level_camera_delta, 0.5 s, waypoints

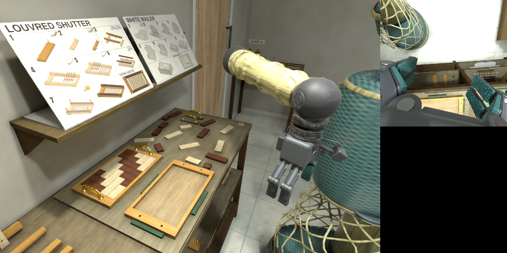R 246 394 420, -3 100 -2, -73 -3 -69, 112. Camera 634, 0 47 88, 100 0 0

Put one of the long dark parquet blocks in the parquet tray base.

R443512582498566501500
